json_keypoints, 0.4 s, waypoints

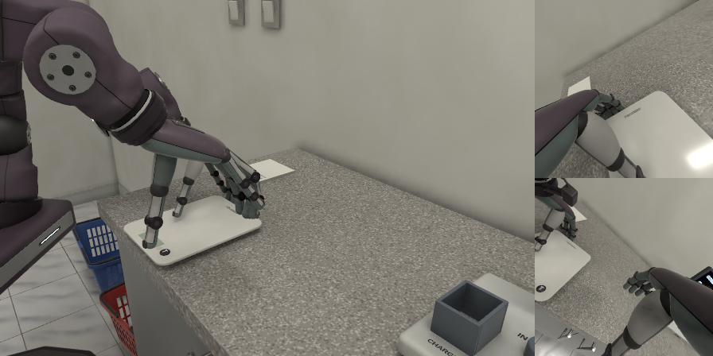R 633 -173 1018, 8 -4 -100, 72 69 3, 114, tips 15 -24 137, 21 110 141, 4 109 141, -13 110 136, -28 111 118. L 562 98 899, 3 -22 -97, -69 -71 14, 114, tips 15 25 137, 21 -109 141, 4 -109 141, -13 -110 136, -28 -111 118. Camera 793 -641 1292, -13 91 -40, 99 14 -1
{"right": {"points": [623.3, -167.9, 1137.6, 584.7, -219.6, 1016.2, 681.5, -126.7, 1020.1], "thumb": [15.1, -24.5, 137.4], "index": [21.2, 109.8, 140.5], "middle": [4.0, 109.5, 140.5], "ring": [-12.5, 110.0, 135.9], "little": [-28.1, 111.1, 118.1]}, "left": {"points": [558.9, 124.3, 1015.6, 516.2, 50.1, 908.0, 608.7, 145.5, 889.2], "thumb": [15.0, 24.8, 137.2], "index": [21.1, -109.4, 140.9], "middle": [4.4, -109.2, 140.6], "ring": [-12.7, -110.2, 135.9], "little": [-28.0, -111.1, 118.1]}}

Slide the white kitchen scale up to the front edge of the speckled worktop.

{"right": {"points": [623.1, -167.9, 1137.7, 584.6, -219.6, 1016.3, 681.3, -126.7, 1020.2], "thumb": [15.1, -24.4, 137.4], "index": [21.1, 109.6, 140.6]}, "left": {"points": [559.6, 124.5, 1016.6, 516.9, 50.3, 909.0, 609.4, 145.7, 890.2], "thumb": [15.1, 24.4, 137.4], "index": [21.1, -107.3, 141.1], "middle": [4.8, -106.7, 140.8], "ring": [-12.7, -110.2, 135.8]}}
